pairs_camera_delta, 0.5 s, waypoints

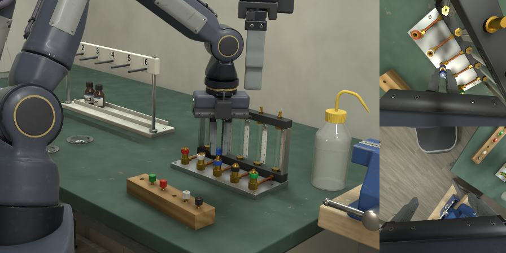R 84 -74 790, -3 96 29, 11 -29 95, 110. L 60 47 1258, -3 95 30, 99 0 10, 12. Camera 484, 3 -96 -29

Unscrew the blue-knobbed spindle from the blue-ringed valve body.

R: position x=+0 y=+0 z=+0 rotation rx=+0.1 ry=+0.0 rz=-0.1 | L: position x=+0 y=+0 z=+0 rotation rx=+1.8 ry=-61.4 rz=-18.8 grip=-12
